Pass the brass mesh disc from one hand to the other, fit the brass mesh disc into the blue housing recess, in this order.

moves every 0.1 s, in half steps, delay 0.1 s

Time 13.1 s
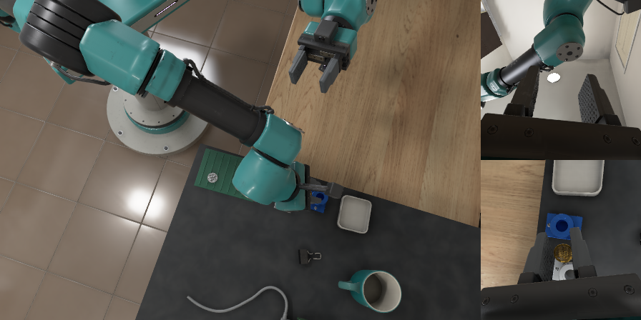C575 R540692283564577498497500400024 L528645326451503413582470452050

R519506499499500502500
R528512499
R530514500
R531516501501500503500
R530516500
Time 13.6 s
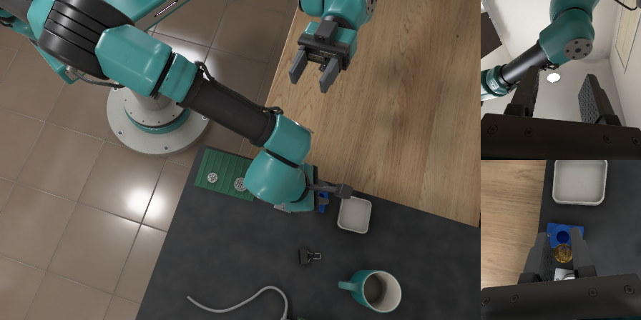C575 R546694283563578498497500400024 L528645326451503413582470452050

R521518500
R511514497
R505512498
R502508501
hold
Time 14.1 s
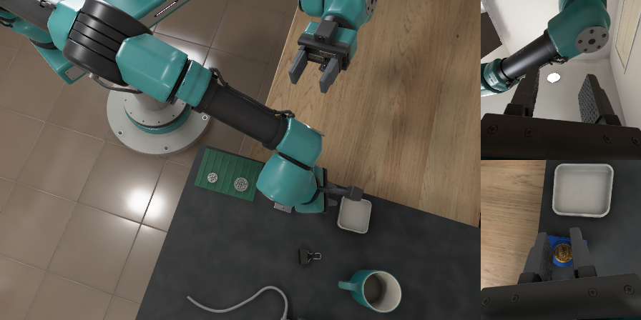C575 R550698283562578498497500400024 L528645326451503413582470452050

hold
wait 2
R499502497
R499504497
R500504500
hold
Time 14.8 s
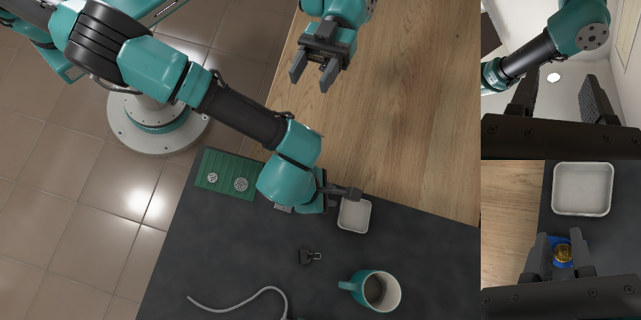C575 R550699283562578498497500400024 L528645326451503413582470452050

R500502500
R500504500
R500504500
R500500500
hold
hold
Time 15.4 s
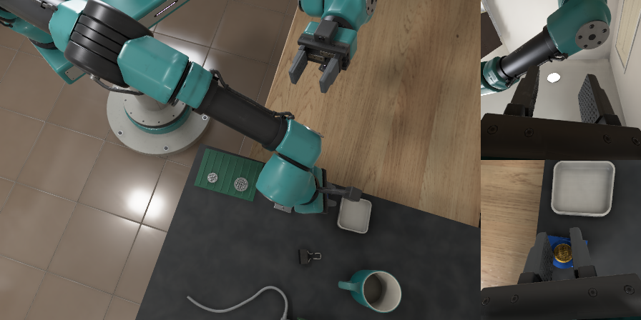C575 R550699283562578498497500400024 L528645326451503413582470452050

hold
hold
hold
R497500501
hold
R496500500
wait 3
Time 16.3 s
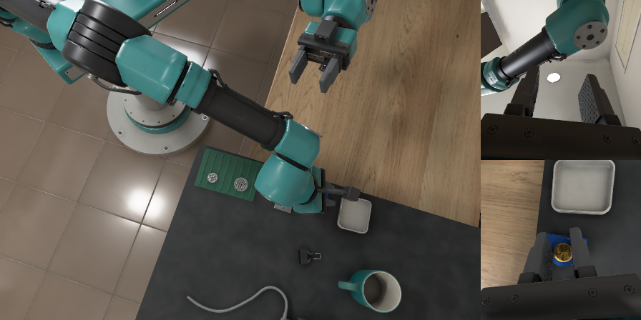C575 R549699283562578498497500400024 L528645326451503413582470452050

R498500499499500502507
hold
R500500500500500500500
hold
R500496500500500500521
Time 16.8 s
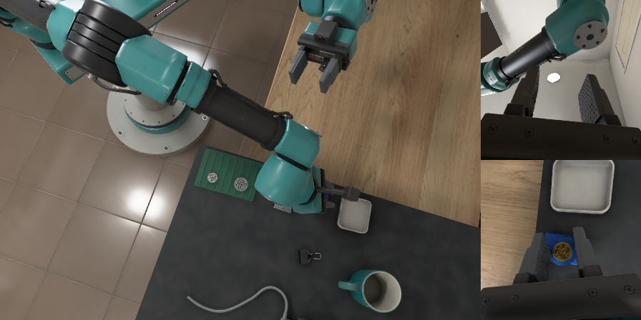C575 R549699283562579498497500400031 L528645326451503413582470452050

R499488502
R495476502
R488462501
R478452499
R468442501
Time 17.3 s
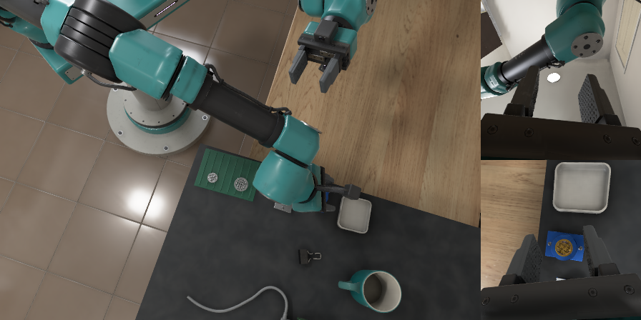C575 R547693283562579498497500400052 L528645326451503413582470452050

R463444501
R463452501
R470466502
R477476501
R487486500
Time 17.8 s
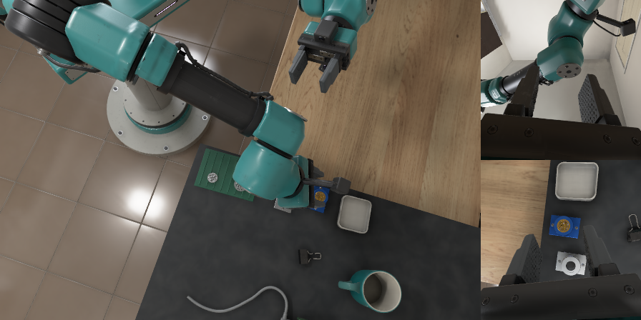C575 R539681283562579498497500400052 L528645326451503413582470452050

hold
hold
hold
hold
hold
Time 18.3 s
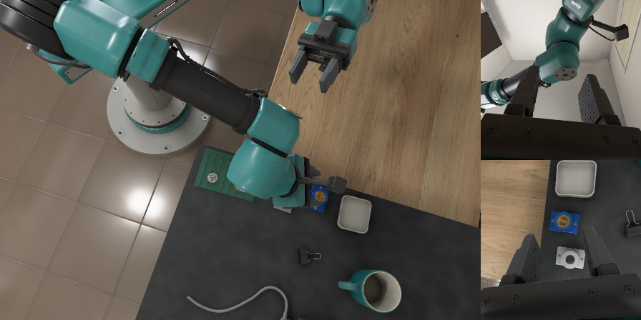C575 R537679283562579498497500400052 L528645326451503413582470452050

hold
hold
hold
hold
hold
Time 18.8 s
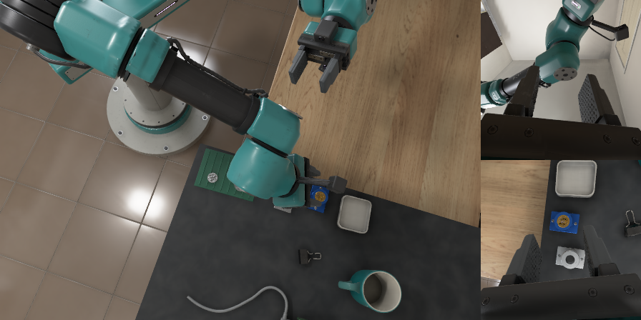C575 R537679283562579498497500400052 L528645326451503413582470452050

done
